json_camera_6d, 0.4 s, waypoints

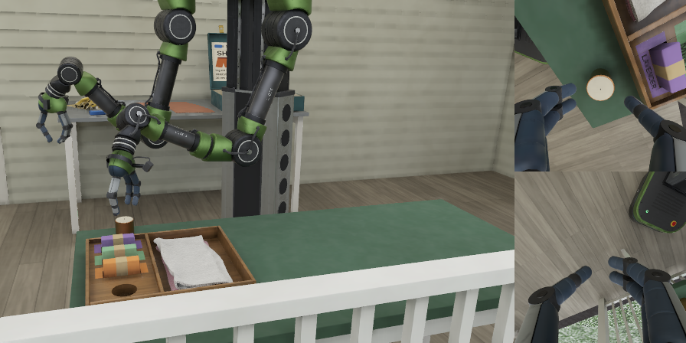R -673 -112 1630, -3 96 28, 99 6 -9, 23, tips 0 -20 145, 12 19 147, -12 19 147. L -364 90 1333, -3 96 28, -24 27 -93, 65, tips 0 42 145, 12 -40 147, -12 -41 146. Base. Camera 575, 3 -96 -28
{"right": {"position": [-0.673, -0.112, 1.630], "rotation": [0.104, -0.277, 0.955, 0.994, 0.057, -0.092], "gripper": 0.023, "thumb": [0.000, -0.020, 0.145], "index": [0.012, 0.019, 0.147], "middle": [-0.012, 0.019, 0.147]}, "left": {"position": [-0.364, 0.090, 1.333], "rotation": [0.970, 0.096, -0.222, -0.239, 0.267, -0.933], "gripper": 0.065, "thumb": [0.000, 0.042, 0.145], "index": [0.012, -0.040, 0.147], "middle": [-0.012, -0.041, 0.146]}, "base": [0.000, 0.000, 0.000]}

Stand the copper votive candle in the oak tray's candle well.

{"right": {"position": [-0.673, -0.112, 1.630], "rotation": [0.104, -0.277, 0.955, 0.994, 0.056, -0.092], "gripper": 0.022, "thumb": [0.000, -0.020, 0.145], "index": [0.012, 0.019, 0.147], "middle": [-0.012, 0.019, 0.147]}, "left": {"position": [-0.365, 0.146, 1.349], "rotation": [0.970, 0.097, -0.221, -0.239, 0.267, -0.933], "gripper": 0.066, "thumb": [0.000, 0.042, 0.145], "index": [0.012, -0.041, 0.147], "middle": [-0.012, -0.041, 0.146]}, "base": [0.000, 0.000, 0.000]}
